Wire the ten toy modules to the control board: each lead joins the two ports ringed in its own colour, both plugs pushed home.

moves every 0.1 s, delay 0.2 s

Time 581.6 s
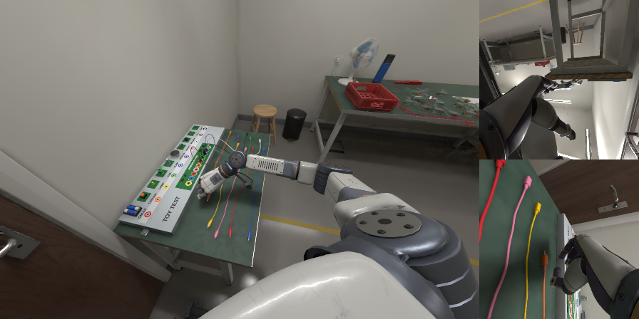C545 R460653350457587525428484432010t518529606i518565608m506543574r490540566l479540559e571602328 L430680204484430569437453438096t515512623i521394624m504394625r487393622l472396602e451624151 E470544

R506494508478538488500
R506495507478538488500
R506496506480535489500
R504496507482532491500
R504498505486525492500
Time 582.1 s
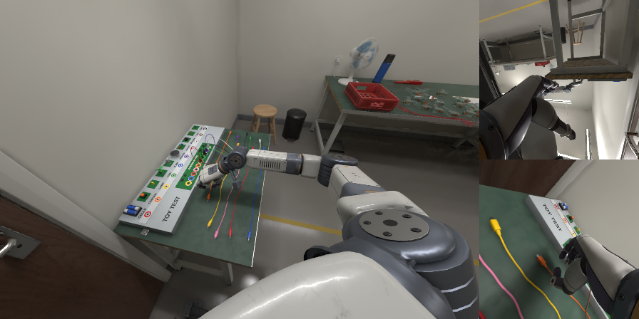C545 R463651353485598511402486487010t518529606i518565608m506543574r490540566l479540559e572598330 L430680204484430569437453438096t515512623i521394624m504394625r487393622l472396602e451624151 E470544

R503499504490518494500
R502500502494510497500
R501501502
hold
R500501500
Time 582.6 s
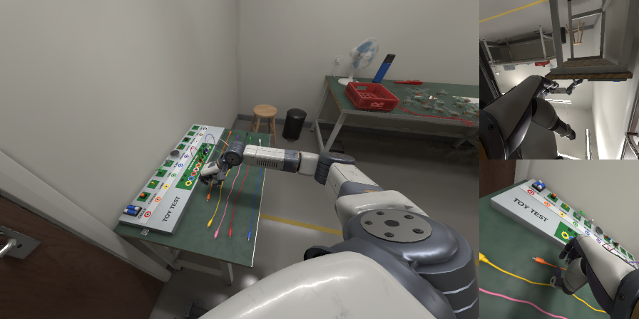C545 R466650355497600492404499527010t518529606i518565608m506543574r490540566l479540559e569597331 L430680204484430569437453438096t515512623i521394624m504394625r487393622l472396602e451624151 E470544

hold
hold
hold
R499505498496499500500
R497510495492497501500
R494515489483492502500
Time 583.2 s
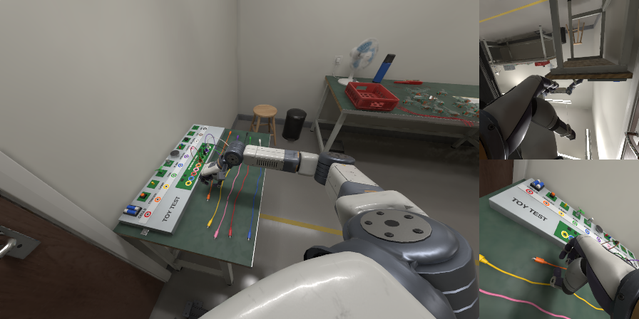C545 R465650355497599490404500527010t518529606i518565608m506543574r490540566l479540559e569598331 L430680204484430569437453438096t515512623i521394624m504394625r487393622l472396602e451624151 E470544

R491519484476489504500
R491523485478490504500
R494527489484493504500
R497521494492496502500
R499512498
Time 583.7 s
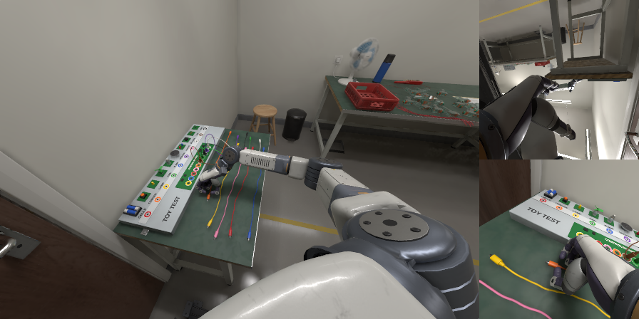C545 R462660348495592461401501513010t518529606i518565608m506543574r490540566l479540559e561604329 L430680203484430570437453438096t515512623i521394624m504394625r487393622l472396602e451624151 E470544

hold
hold
hold
Rt499505501i500496501
hold
Ri501495500
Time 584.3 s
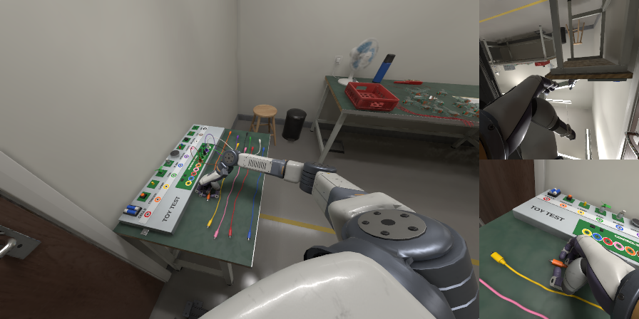C545 R462662347495591458401500512009t518530606i518564608m506543574r490540566l479540559e559606329 L430680204484430569437453438096t515512623i521394624m504394625r487393622l472396602e451624151 E470544

Ri501494500
Rt500502500i501495500
Rt499502500i500495500
Rt500499499i500499499
Rt500502498i501496498m500500499r500500499l500500499
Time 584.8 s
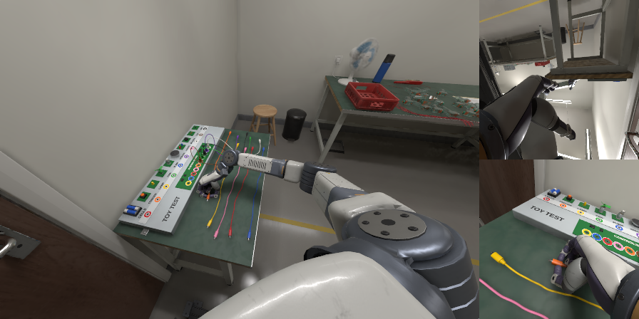C545 R462662347495591458401500512002t518533607i519557608m506543574r490540566l479540559e559606329 L430680204484430569437453438096t515512623i521394624m504394625r487393622l472396602e451624151 E470544

Rt500506496i501494496m500500497r500500497l500500497
Rt500509496i501492496
R501501500m500500497r500500497l501501498
R501498500t501508497i502491496m500500497r500500497l501501498
R501491501m500500497l501501498
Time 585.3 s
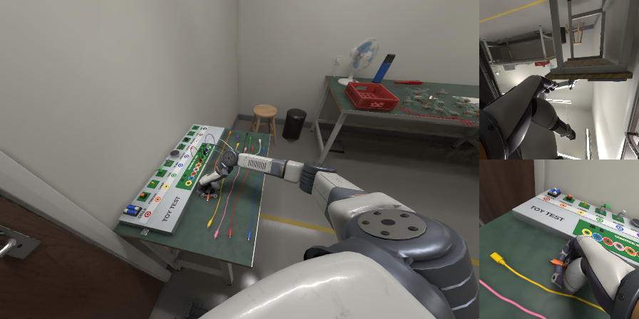C545 R462663347495591458401500512000t518535605i519556607m506543571r490540563l479540556e559606329 L430680204484430569437453438096t515512623i521394624m504394625r487393622l472396602e451624151 E470544

R498474505503500500500t500507497i501492496m500500497r500500497l500500498
R495456511508500500500t500504498i500495497m500500497l500500498e505478512
R490444521520499500500i500495498m500500497r500501497l500500498e504469517
R487444530533498499500t501503499i501496498m500500497l500501498
R483451536542498499500i501495497m500501498r500501498
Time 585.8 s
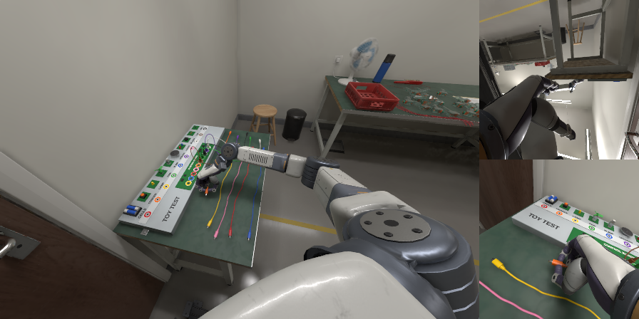C545 R461651350495593465401499512000t518535606i519556608m506544566r490540559l479541553e560602331 L430680203484430569437453438096t515512623i521394624m504394625r487393622l472396602e451625151 E470544

R482463538546498500500r500501499
R482476539547497500500t500504498
R482485539548497500500t500505498i501494497r499501499
R482495539548497500500t500506497r499501499l500500499
R482504539547497500500t501507497i502493496m500501499
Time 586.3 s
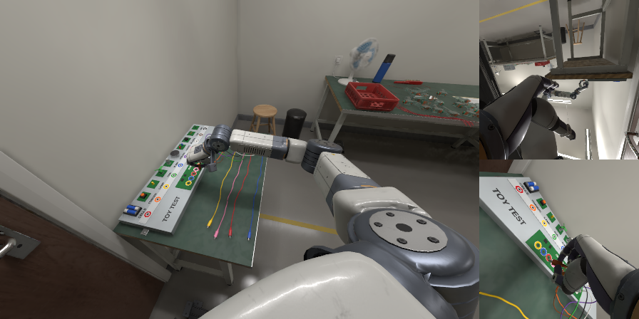C545 R453632371497594534400495505001t518534606i519556608m506544563r490542557l478542552e559590337 L430680204484430569437453438096t515512623i521394624m504394625r487393622l472396602e451624151 E470544

R483516536544498500500t501508496i502492495r500501499
R486527532539498500500t501509496i502491495
R490534521526498499500
R495533513513499499500
R499524505
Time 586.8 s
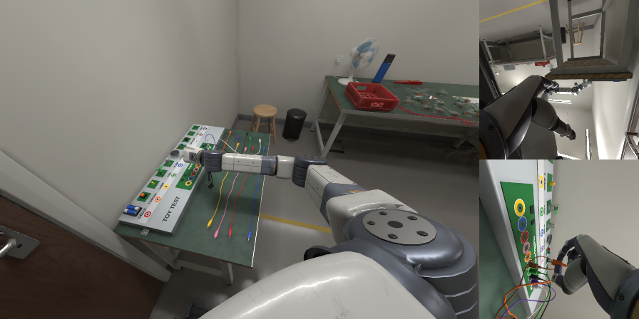C545 R445637390495547588400495497001t518535606i521555608m506545563r490543556l478542551e551605331 L430680204484430570437453438096t515512623i521394624m504394625r487393622l472396602e451624151 E470544

R500514502t501506497i499493496
Rt500503498i498496497
hold
R501501500t501503499m500500501
Rl500500501
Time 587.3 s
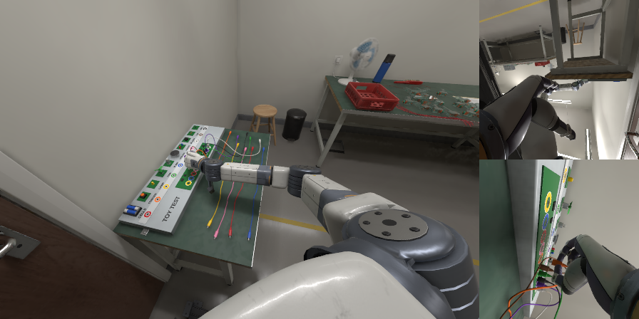C545 R444643392495544590400495497001t518534606i519556608m506545563r490543556l478542551e549609329 L430680204484430569437453438096t515512623i521394624m504394625r487393622l472396602e451624151 E470544

hold
hold
R500504500t500505498i501495498r500500501
R499507501t500508497i501492496l501500500
R499509501t501508496
